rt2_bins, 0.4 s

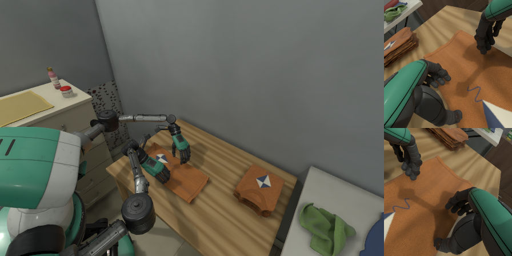R 471 185 39, 17 8 -98, 71 -71 6, 60, tips 15 9 124, 21 84 125, 4 84 125, -13 86 122, -28 87 109. L 582 256 42, -13 -13 -98, -35 93 -8, 60, tips 15 -9 124, 21 -84 126, 4 -84 126, -13 -85 122, -27 -87 109. Base. Camera 406 -407 812, 28 73 -63, 94 -34 3

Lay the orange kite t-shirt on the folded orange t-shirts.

0 128 128 119 129 130 123 96 128 128 128 128 128 128 128 128 128 128 128 128 128 128 128 128 128 118 128 128 131 96 128 128 128 128 128 128 128 128 128 128 128 128 128 128 128 128 128 128
